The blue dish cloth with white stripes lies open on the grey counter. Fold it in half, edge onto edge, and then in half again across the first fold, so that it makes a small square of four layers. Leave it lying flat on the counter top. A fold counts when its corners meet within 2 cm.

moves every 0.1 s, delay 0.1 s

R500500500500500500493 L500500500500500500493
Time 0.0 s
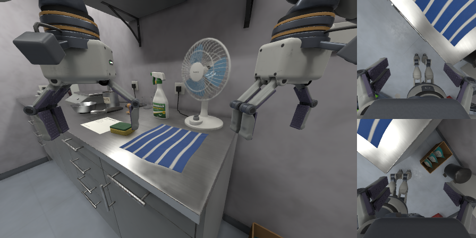C520 R543526302500600500597500522120e596501275 L461526301500600500597500522120e420493253

R497501501500502500500 L500501503500502500500
R492503503500504500474 L499503508501504500474
R482508507500508500500 L497507517502508501500
R472512511500513500460 L495511527503513501460
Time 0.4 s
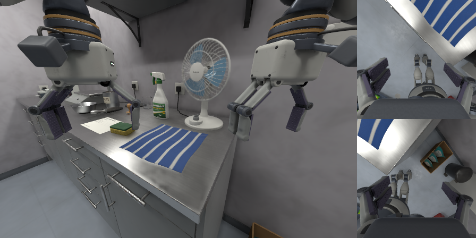C520 R541527303500600500598500519105e595500275 L461527303500600501598500519120e421493253

R464514513500517500478 L494515535504517501460
R460515514500519500470 L493516538505518501460
R459517514500519501500 L493517539505519501474
R458518515501520501468e468496515 L493517540506520501467e509517518
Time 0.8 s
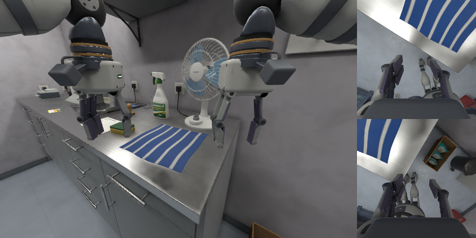C520 R528532308501600499600499497052e586497279 L459532316499600505600501497054e424497259

R458519516501520501500 L494518541506520501500e510519519
R457520516501520501500 L494520542506519501500
R457522516501519501500 L493523542505518501500
R457526516501517501500 L493526542505517501500
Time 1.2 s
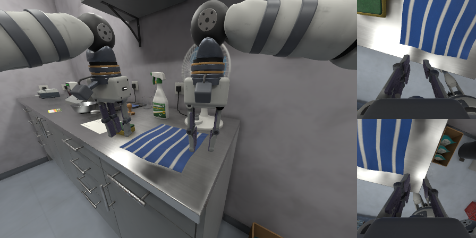C520 R511540313501600500596499471030e573495284 L456539331501599511596502471032e428504266

R464524513501514501500 L494524536505514501500
R474519509501510501500 L496519526504510501500
R486510505 L498510514503506501500
R494505502500502501500 L499504506
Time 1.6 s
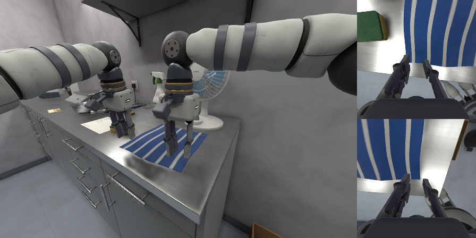C520 R499548318501600500589499455030e560496288 L454548343502599515589505456032e435511272

hold
hold
hold
R499501500 L500502501
R498510501501500500500 L499510502
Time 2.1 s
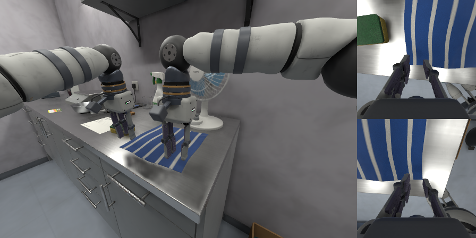C520 R498549318500600500589500454030e558497288 L454548344502599516589506454032e435512273

R497518502501501500500 L498518503
R496521503 L498521504
R497518503 L498519504
R498514501 L499514502
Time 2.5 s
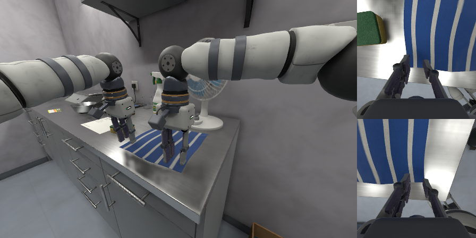C520 R497554319500600500588500453030e558498289 L453554345502599516589506455032e433514273

R499509501500500501500 L500509501
R500505500 L500506501
R500504500 L500504501
R500504500 L500504501
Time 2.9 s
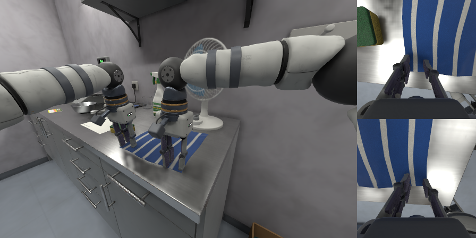C520 R497558319500600500588501453030e558499290 L453558346502599517589506455032e432515273

R500504500
L500504501
R500504500500500500490 L500504501500500500490
R498504501500500500490 L502504500500500501490
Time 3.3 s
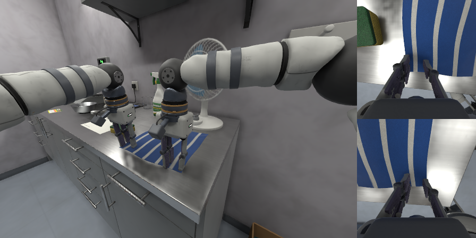C520 R496559319499600501588501453030e558499291 L453558346502599517589506455032e432516274

R497504502500500500490 L503504499500500501490
R496504502 L504504498
R496503503500500500490 L504504498500500500490
R495503503500500500490 L504504499500500500490
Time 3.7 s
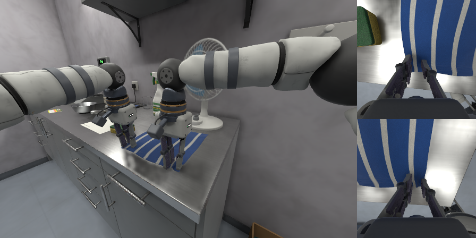C520 R496559320500600501588500453020e557499291 L454558346501599517589507455022e431515274

R495504503500500500490 L505504498500500500490
R495504503500500501490 L505504498500500500490
R497503503500500500495 L505503498500500500494
R497503502500499500500 L503503499500499500494
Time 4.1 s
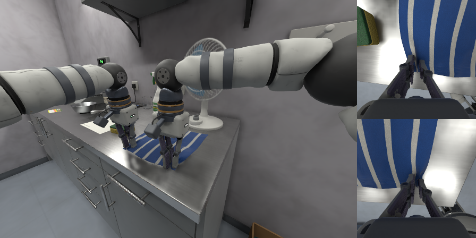C520 R494559320500600500588500453009e555500291 L455558345500598517589508455012e431514273

R499502501500498500500 L502503500500498500494
hold
hold
R500502501500500500490
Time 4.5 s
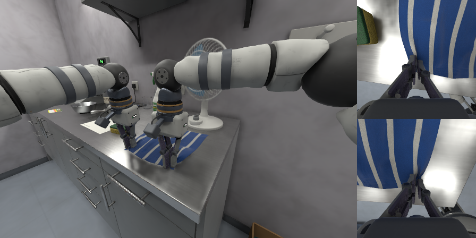C520 R494559321500600500589500455004e555500291 L456558344499598518590508456003e431514273

hold
hold
R500501500 L500502500500500499500
R500495499500500502500 L501496499501500499500
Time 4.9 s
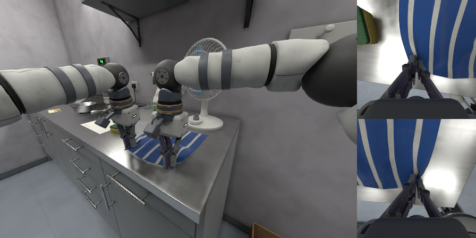C520 R494559321500600500589501454002e555500291 L456558344499598518590508456003e431514273

R500486496499500504500 L501488496503501498500
R502471492498501507500 L502472492506502497495
R502458489497502510500 L502459487508503496500
R502449486497503512500e521490490 L502450484510503496500
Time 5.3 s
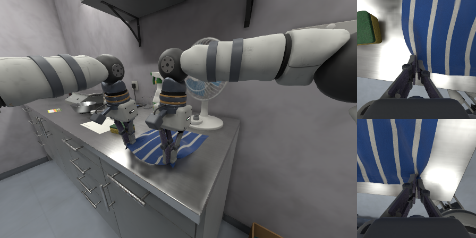C520 R494552319493600499588506454002e557498289 L457552342502597523589508455003e428511270

R502446485497503513500e521496494 L501448483510503496500
R502446484497502513500e518497495 L500448483509503497500
R501447484497502513500e514498495 L499448482508503497500
R499448482498502513500e511497495 L498448482508503498500
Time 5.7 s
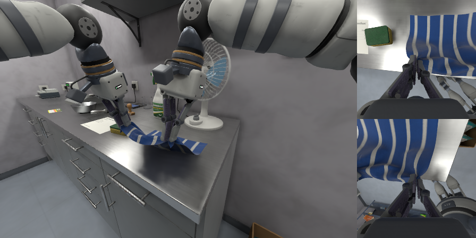C520 R495531313476597496585519450002e565496286 L457532336508593535588510453002e421501261

R498449481498502513500e509495493 L497449481508502498500
R497449481499501512500e506492491 L496450481507502498500
R497450481499501513500e503494494 L496450481507501499500
R496450481499502513500e502494494 L495450481506501499500
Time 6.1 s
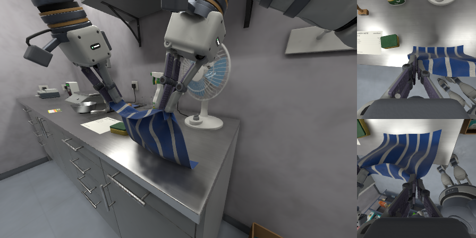C520 R494513307462592495580530448002e569493283 L456514329511589544587513452002e418494253

R497454482499502512500e501493492 L496454482506501499500
R500468488500501507500 L500468489504501499500
R504489497502501502500 L504489498501501499500
R507512508502501496500 L509512510498501499500
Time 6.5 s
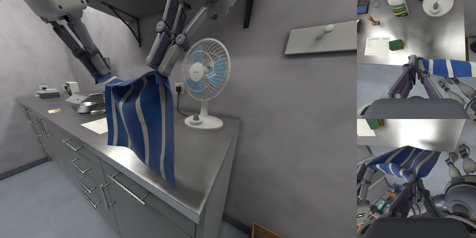C520 R494496300449586496574541447002e570491281 L455496322514585551586515452002e420489248

R510527516502501492500 L511528517497501499500e500512515
R512534522501500490500 L514535523497501499500
R515535526500500491500 L516536527498501499500
R518534530499500492500 L520534530
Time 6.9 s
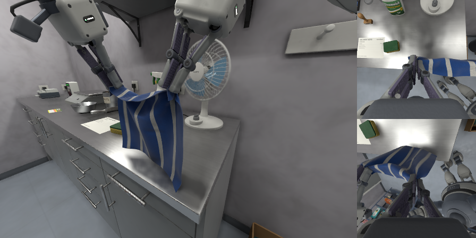C520 R498505306457590498577535447002e571492282 L460506329515587547586512450002e421492252

R520533533499500492500 L521534532
R521533535499500492500 L522533534500500500500
R520532534499500493500e499516514 L522533534
R520532532499500493500e498514513 L521532533
